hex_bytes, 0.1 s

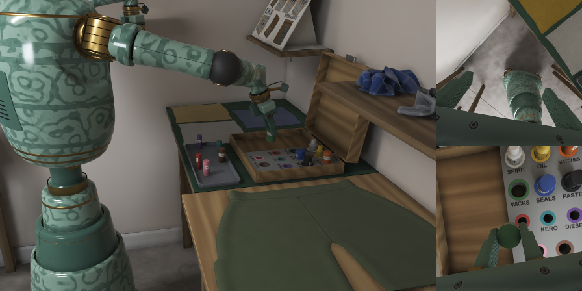R 179 519 1397, 32 94 10, 30 0 -96, 32. L -350 290 1806, 0 100 0, 72 0 -70, 110. Base. Camera 630, 0 38 92, 100 1 0

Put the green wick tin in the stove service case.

89D85583B7EF7F480CBA3800800800800800800000800800800
